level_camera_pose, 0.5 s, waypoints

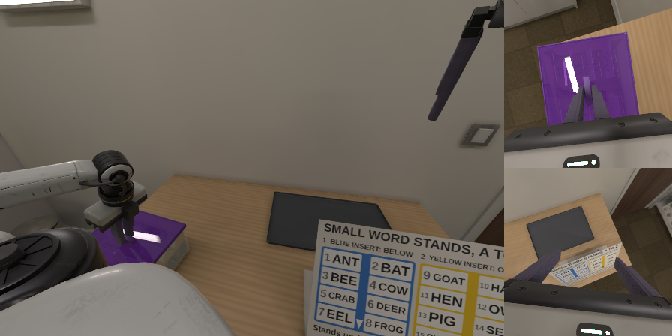R 348 68 259, 27 91 31, 75 0 -66, 128. L -374 445 375, -29 95 10, 33 0 94, 18. Base. Camera 589, 0 50 87, 100 0 0
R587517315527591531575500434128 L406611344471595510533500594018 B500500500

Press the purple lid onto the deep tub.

R587517314 L407613344470595511533500594000
